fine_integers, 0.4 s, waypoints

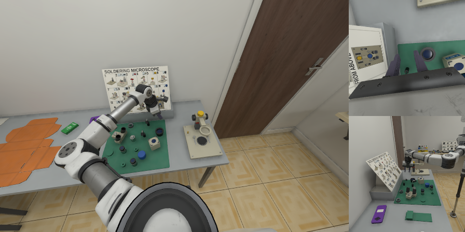R 801 13 136, 18 -28 -94, -98 -16 -14, 36. Base. Camera 250 -11 677, 69 -9 -72, -13 -99 0
80113,1319,13618,22686,-19801,4947,3623,0,0,0

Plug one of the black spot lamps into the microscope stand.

81000,4228,13118,17683,-26521,4485,3623,-7,4,3
